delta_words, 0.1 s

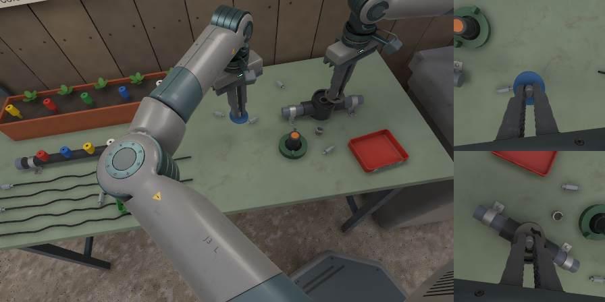R 267 579 543, 0 100 0, -86 0 -51, 13. L -20 573 483, 0 100 0, -86 0 -51, 13. Base. Camera 706, -8 85 52, 100 9 0

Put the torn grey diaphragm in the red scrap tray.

R right 39 up 7 near 47 tipaway 0 close 2 L right 67 away 20 tipaway 0 close 2 B500500500
